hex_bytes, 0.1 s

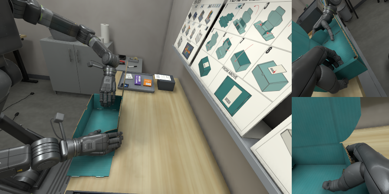R -94 467 391, 25 58 78, 96 -27 -11, 82, tips 30 2 125, 21 100 125, 4 97 125, -12 94 121, -26 96 107. L -158 447 591, 0 100 -5, -7 5 100, 35, tips 15 -24 124, 21 -74 125, 4 -74 125, -12 -73 121, -28 -73 109. Base. Camera 1303, 7 55 83, 99 -13 0

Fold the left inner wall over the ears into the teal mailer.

80080080080080080018E8008008008008008008008008008008008008008008007FF808821800800800B338017E180180081880080181A7FC80080080080080F800800800800
